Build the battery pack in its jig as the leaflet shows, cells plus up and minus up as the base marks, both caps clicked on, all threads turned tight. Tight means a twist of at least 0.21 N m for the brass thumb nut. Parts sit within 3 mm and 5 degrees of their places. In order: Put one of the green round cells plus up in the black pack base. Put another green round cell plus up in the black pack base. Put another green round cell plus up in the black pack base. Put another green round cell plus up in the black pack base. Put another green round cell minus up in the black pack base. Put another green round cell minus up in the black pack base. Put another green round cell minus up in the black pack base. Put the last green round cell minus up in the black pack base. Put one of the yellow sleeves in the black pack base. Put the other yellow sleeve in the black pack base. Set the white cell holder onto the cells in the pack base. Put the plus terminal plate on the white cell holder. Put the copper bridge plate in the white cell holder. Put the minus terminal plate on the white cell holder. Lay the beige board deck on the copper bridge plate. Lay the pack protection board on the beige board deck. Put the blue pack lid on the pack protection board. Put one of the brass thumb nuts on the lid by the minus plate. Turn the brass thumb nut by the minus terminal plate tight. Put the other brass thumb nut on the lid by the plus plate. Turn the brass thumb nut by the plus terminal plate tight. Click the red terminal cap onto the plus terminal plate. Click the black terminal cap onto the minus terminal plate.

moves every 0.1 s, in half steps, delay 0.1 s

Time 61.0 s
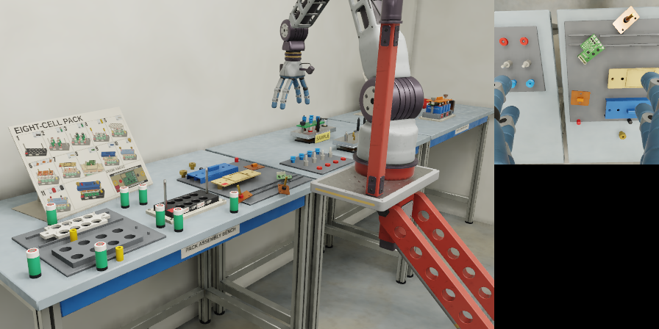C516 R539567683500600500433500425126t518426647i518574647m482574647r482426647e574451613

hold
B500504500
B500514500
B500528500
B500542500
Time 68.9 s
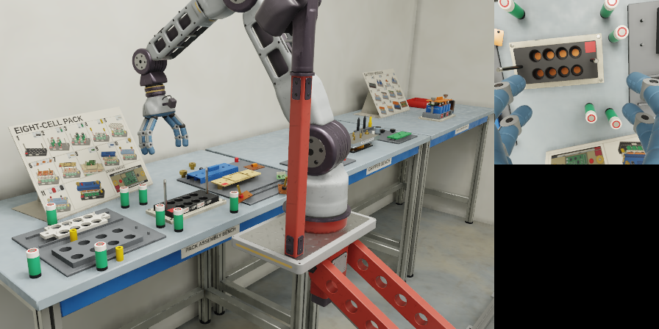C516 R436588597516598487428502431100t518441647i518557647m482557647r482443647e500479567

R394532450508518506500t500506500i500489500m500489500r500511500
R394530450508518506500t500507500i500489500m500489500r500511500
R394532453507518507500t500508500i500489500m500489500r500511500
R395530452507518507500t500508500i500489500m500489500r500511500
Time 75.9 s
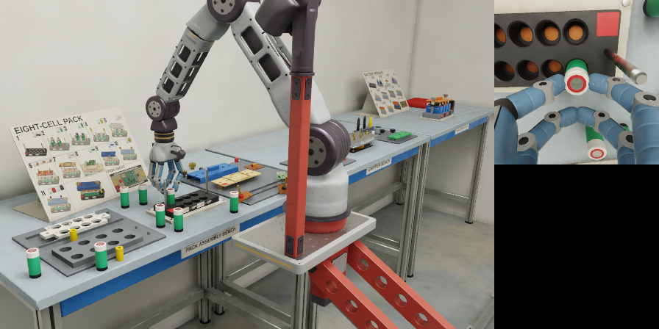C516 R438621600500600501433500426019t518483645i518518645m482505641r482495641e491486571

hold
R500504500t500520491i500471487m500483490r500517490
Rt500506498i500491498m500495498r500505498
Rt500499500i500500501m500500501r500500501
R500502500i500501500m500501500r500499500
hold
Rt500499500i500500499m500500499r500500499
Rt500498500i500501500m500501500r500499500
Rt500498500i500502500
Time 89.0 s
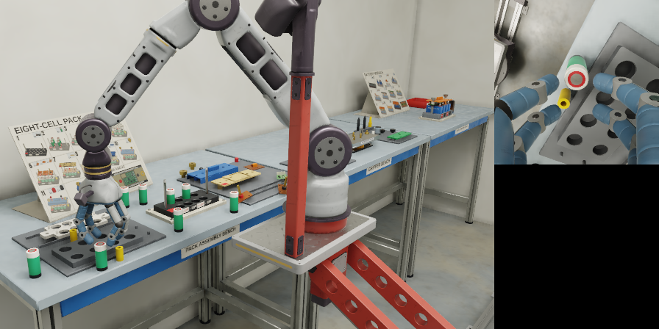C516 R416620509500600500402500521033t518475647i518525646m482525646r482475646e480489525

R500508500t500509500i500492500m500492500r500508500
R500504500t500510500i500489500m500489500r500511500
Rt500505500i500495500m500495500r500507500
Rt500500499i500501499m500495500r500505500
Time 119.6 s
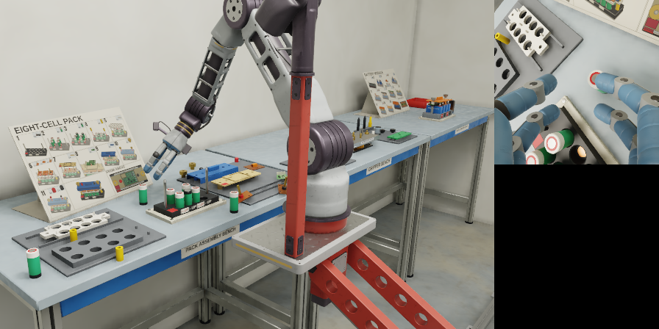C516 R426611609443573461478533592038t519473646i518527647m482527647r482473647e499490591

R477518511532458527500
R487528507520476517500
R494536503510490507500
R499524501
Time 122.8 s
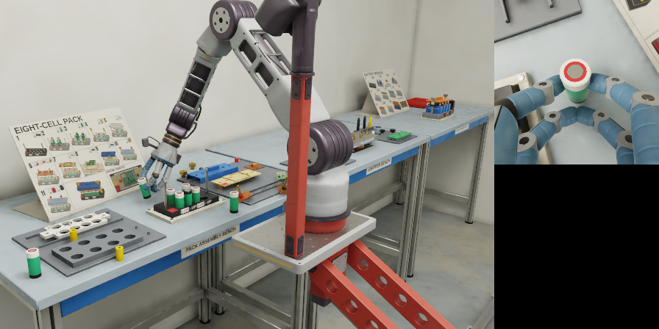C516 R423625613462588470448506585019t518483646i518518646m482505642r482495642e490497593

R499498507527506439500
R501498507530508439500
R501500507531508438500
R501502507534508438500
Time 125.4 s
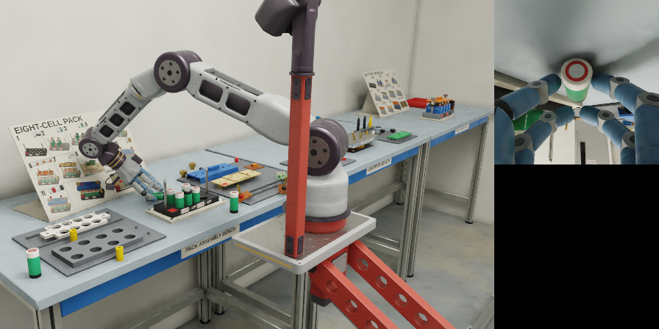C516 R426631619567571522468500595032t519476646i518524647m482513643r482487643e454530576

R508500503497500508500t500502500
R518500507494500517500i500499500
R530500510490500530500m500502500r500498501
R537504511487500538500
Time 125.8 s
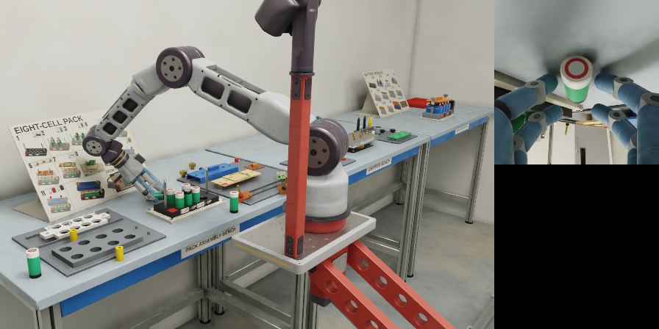C516 R428631619563575521468500595036t519474647i518526647m482524646r482476646e457526577

R537502511487500535500
R528502509489500528500i500499500r500501500
R516502504493500518500t500504500i500496500m500496500r500505500
R508500503t500507500i500492500m500492500r500508500
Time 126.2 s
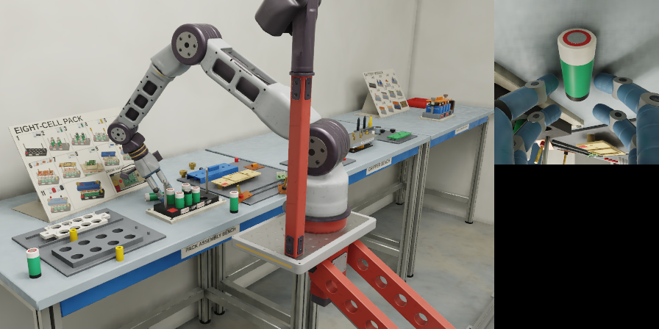C516 R434633621543589515468500595034t519475646i518525647m482525646r482475647e467512580

Rt500510500i500490500m500489500r500506500
Rt500505500i500495500m500495500r500506500
Rt499500500i500500499m500495500r500505500
Rt500503499i500494498m500498499r500504499
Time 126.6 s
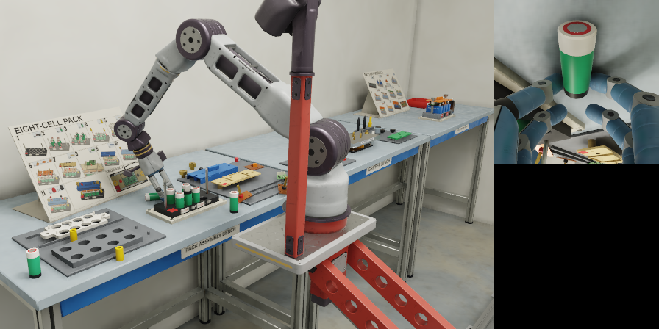C516 R435633621540591514468500595022t519481647i518520647m482516646r482482647e469510581

Rt500505498i500493498m500497499r500504498
Ri500492498m500497498r500504498
R496486499m500498499
R492468497
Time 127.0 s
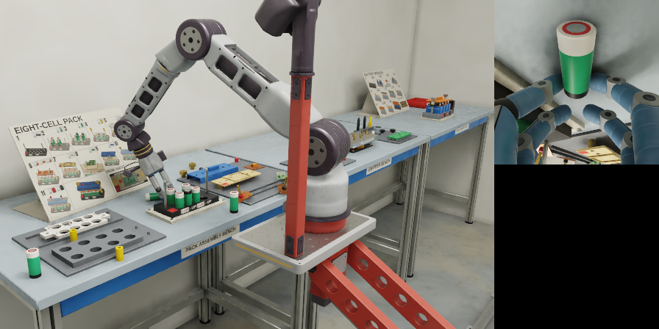C516 R435633621540591514468500595022t519481647i518519647m482514645r482487645e469510581

R483454494
R476452493
R472456491
R473464490
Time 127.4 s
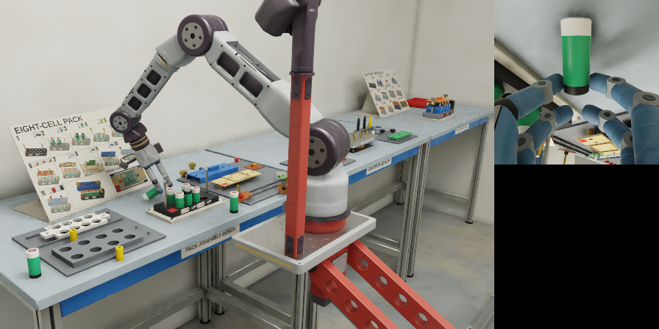C516 R432625620540591514468500595022t519481647i518519647m482513645r482488645e470507579

R479478493
hold
hold
hold
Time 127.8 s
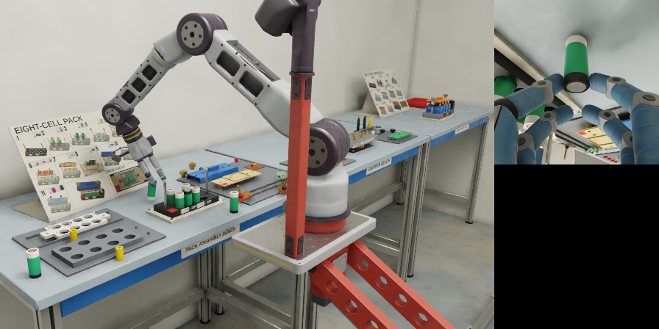C516 R428620619540591514468500595022t519481647i518519647m482513645r482488645e470506577

R506478497
R516456490501498499500t500510496i500485495m500492497r500508497
R535434476503492494500t500518492i500474489m500481491r500518491
R554426463504486490500t500525488i500465482m500473485r500526485
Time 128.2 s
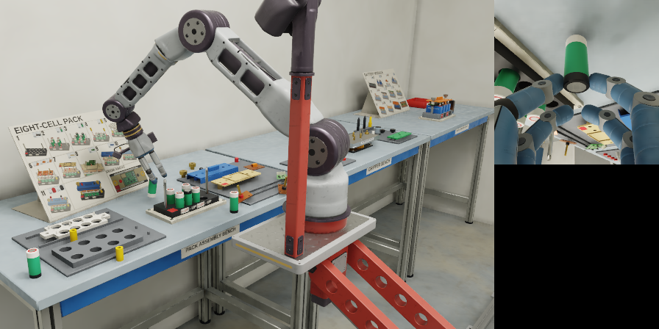C516 R429615618540590514467500595021t519482647i518519647m482512644r482489645e472503576

R567420456504484490500t500524489m500479488r500520488
R568428458504486490500i500467483m500481489r500519489
R558452462504488490500t500522490i500468484m500482490r500518490
R545484469503490492500i500469485m500483491r500517491
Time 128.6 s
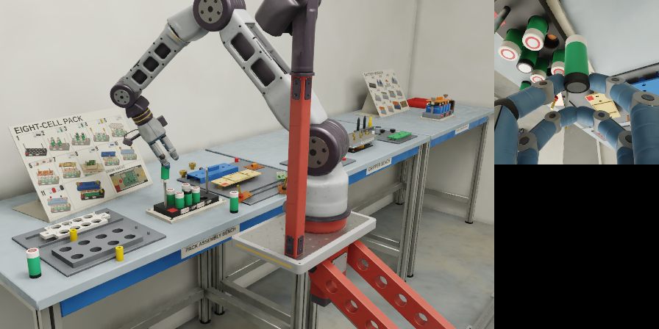C516 R442600610544587521458499591019t519483646i518518646m482505642r482495642e483489567

R531528480501494493500t499521491m500484491
R521560487500496494500i500470486m500484492r500516492
R511566494t500520491
R506550497
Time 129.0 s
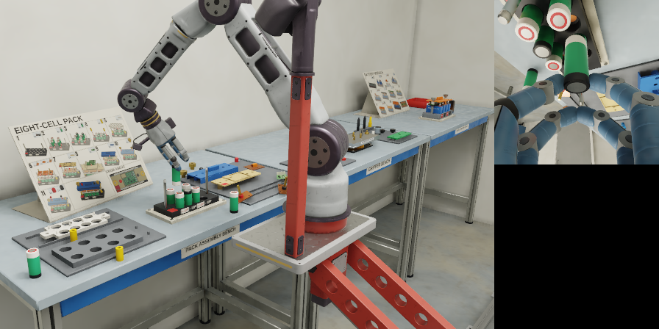C516 R449604605547585525453500588019t518483646i518518647m482505642r482495642e485488564

R501528499i500471486m500485492r500515492
Rt500520492i500472487
Rt500519492m500486493r500514492
hold
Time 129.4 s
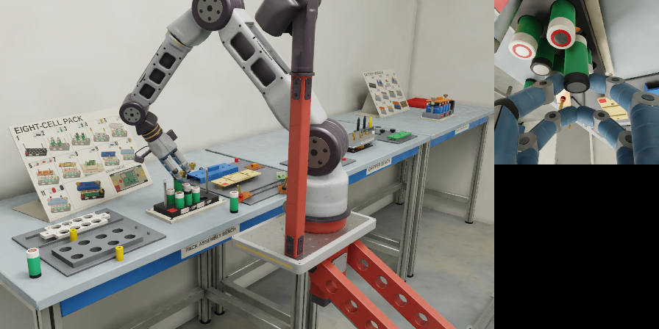C516 R450611605548584525453500588019t519483646i518518647m482505642r482495642e481490565

R500500500i500473488m500487493r500514493
R500506500
R501510499501500501500
R501512499
R500510497t499518492i500474488r500513493
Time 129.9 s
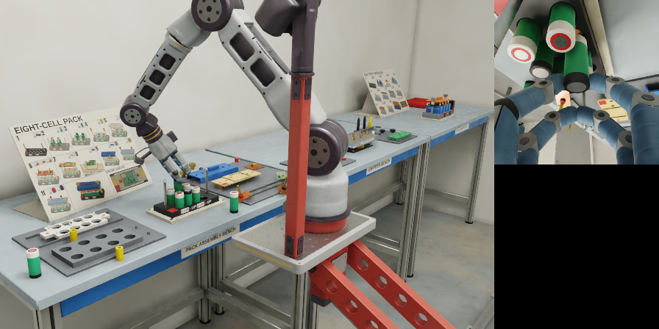C516 R450612605547584526453500588019t519483646i518518647m482505642r482495643e481491565

R500512497501500499500
R501510499
R500512500
R500510500
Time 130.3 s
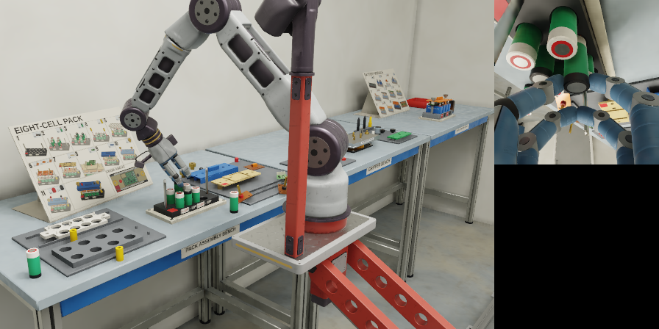C516 R450614604548584526453499588020t518483646i518518647m482505642r482495643e480492565

R500512500
R500512500
R500512500
R500510500
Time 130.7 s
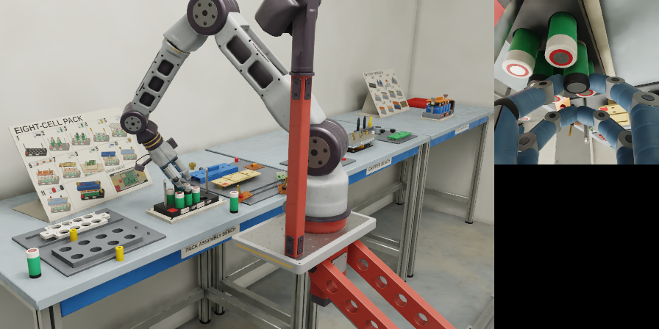C516 R450617605547584526453499588020t518483646i518518647m482505642r482495643e478493566

R500510500
R500512500
R500510500
hold
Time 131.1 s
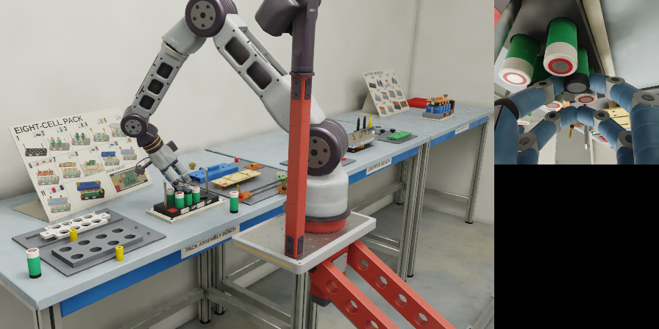C516 R450619605548584526453499588019t518483646i518518646m482505642r482495643e477494566

Rt501518492i499473488
Ri499473488
Ri499473488
Rt500510497i499486495m500493497r500507497
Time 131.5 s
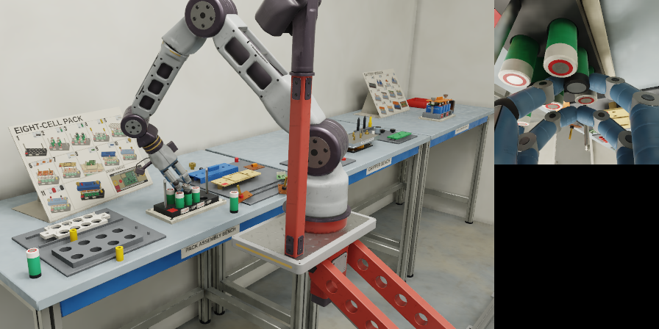C516 R450619604547584526453499588019t519483646i518518646m482505642r482495643e477495566

R500504500t499500500i500499500m500499500r500501500
Rt499499500i500501500m500501500r500499500
hold
Rt500500499i500501500m500501500r500499500
R500500500t500499500m500501500r500499500
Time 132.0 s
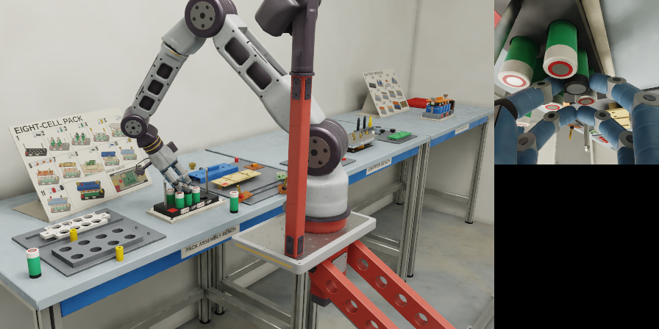C516 R450620604547584526453499588023t518480647i518520647m482507643r482493643e477495566

Rt500496500i500504500m500504500r500496500
Rt501495500
Rt501497500i500503500m500504501r500496501
Rt501500500i500500499m500508502r500491502
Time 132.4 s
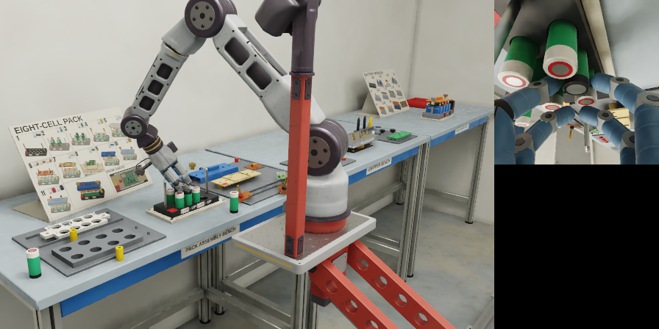C516 R450620604547584526453499588031t518476646i518523647m482510643r482490643e477495566

R500488500t500501500i500499500m500508502
R500468500t500501500m500508502r500492502
R506448500496498501500
R514436500487496504500m500504501r500496501
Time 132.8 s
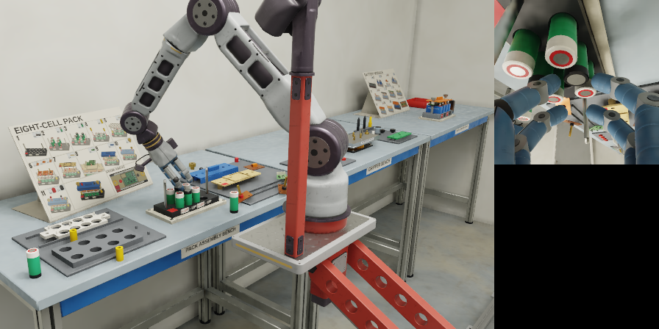C516 R450616604547584526452499588030t519477646i518523647m482519645r482481645e478493566

R528442500475490508500m500503501
R542458500460482514500r500498501
R554478500449476520500t500497500i500503500m500505501r500495501
R561494499445474524500t500496500i500504499m500505500r500495500
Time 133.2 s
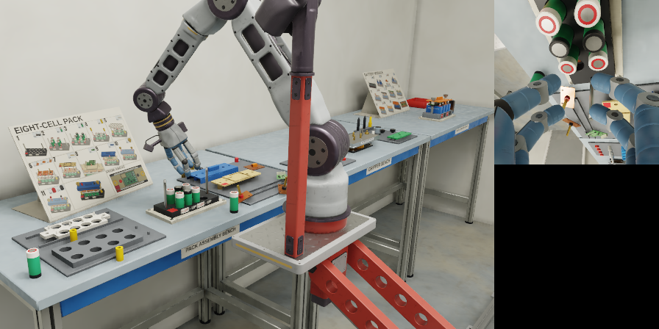C516 R456605604538592511444514581030t519477646i518523647m482522646r482478646e491484566

R562502500443474528500i500504500
R564504499446472531500
R564504499446472534500
R562506497449472537500
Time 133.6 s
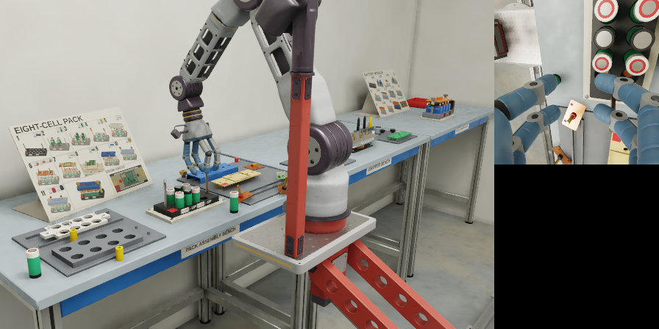C516 R469606602519596480425527560037t519473646i518527647m482526646r482474646e506478572

R562506500452472539500
R564506499453472541500
R561508499455474542500
R558510499459476544500
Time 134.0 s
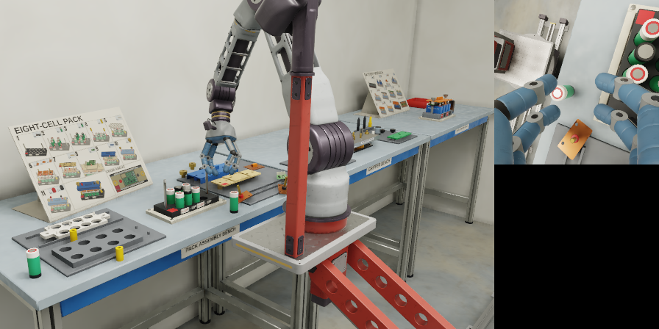C516 R482607601499587450408519535038t519473646i518527647m482526646r482474646e515479582

R548518497467482538500
R535536499474486528500
R521548499484492518500
R511548500
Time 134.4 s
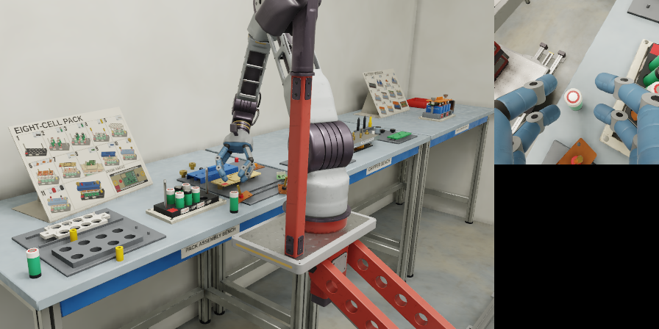C516 R490612600486572432402502521038t519473646i518527647m482526646r482474646e519485596

R504534499499498501500
R500518500
hold
hold
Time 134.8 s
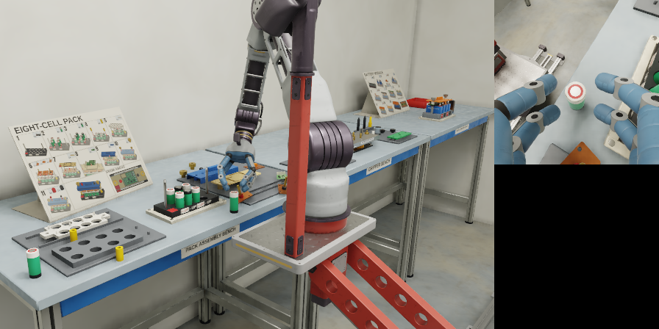C516 R491618600486570430402500520038t519473646i518527647m482526646r482474646e518490603

hold
R501516501
R501532501
R504548501
R503552500
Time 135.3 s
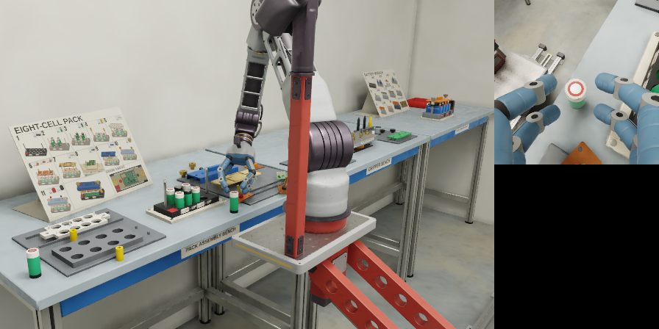C516 R491621600486571431402500520038t519473646i518527647m482526646r482474646e517492605

R501546501
R500532500t500501500i500498500m500499500r500501500
R501518499t500505500i500494500m500495500r500504500
R500508500t500508500i500491500m500492500r500508500
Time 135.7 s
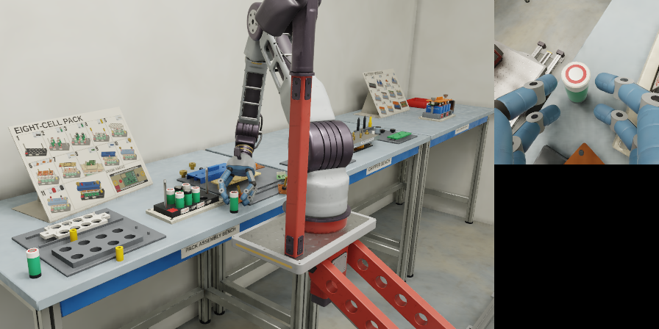C516 R492630600486570430402500520037t519473646i518527647m482526646r482474646e515498611

R500502500t500511500i500489500m500489500r500510500
Rt500510500i500493500m500489500r500511500
Rt500499500i500499499m500496500r500504500
Rt500498499m500496500r500504500
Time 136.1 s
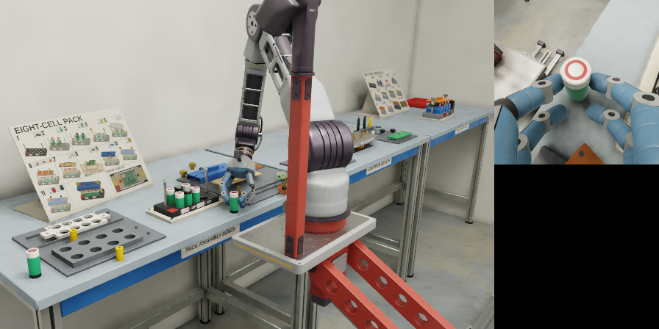C516 R492631600486571431402500520022t519482647i518520648m482516646r482483646e514499612

R500502500t500508497i500488496m500493497r500506497
Rt500521492i500474489m500478489r500521490
Rt500530486i500461479m500467480r500533480
Rt500531484i500457475m500470480r500530480
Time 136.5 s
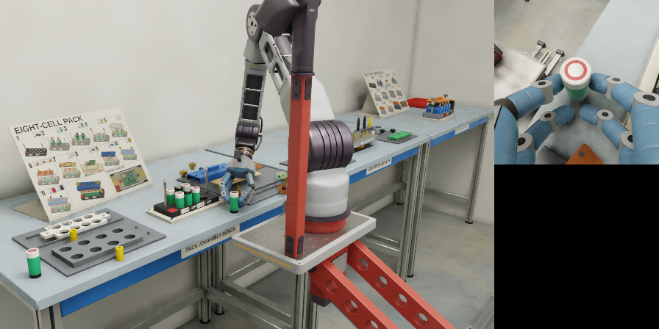C516 R492631600486571431402500520020t519482646i518519647m482507643r482492643e514499612

R500488500t500529484m500473482r500527482
R500466500t500528485i500458475m500474483r500526483
R500434500i500459477m500475484r500526484
R500406500t500528486
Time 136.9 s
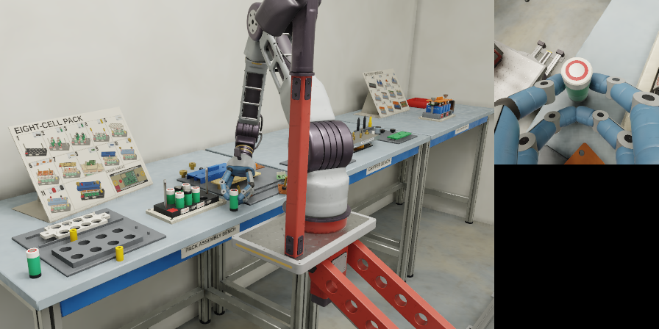C516 R492628600486571431402500520019t519484646i518519646m482504642r482494642e515497610

R493400504500508492500
R482412510496520479500
R466436520493534462500
R455460528490550445500t500527487i500460478m500476485r500525485
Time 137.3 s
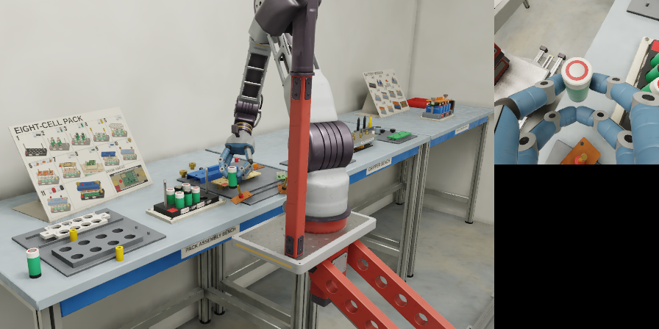C516 R490609601486571431404507527019t519484646i518519646m482504642r482495642e520486597

R443478534489560432500
R441488537489564429500
R441490537490566428500
R441492537493568428500t500526487i500461479r500524486
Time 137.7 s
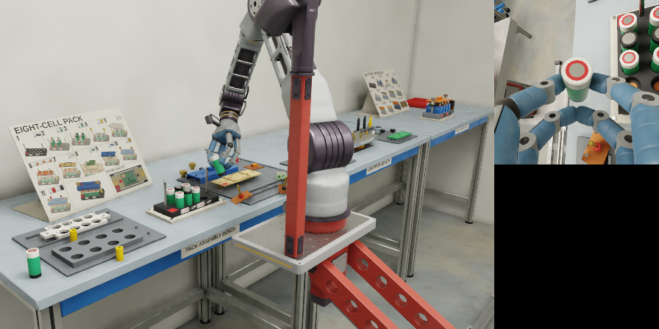C516 R479603608491572431433547558019t519484646i518519647m482504642r482495642e515487597

R441492537493566428500m500477486r500523486
R439492535494566429500i500462479
R441492537496566428500t500525487
R441492537497566426500
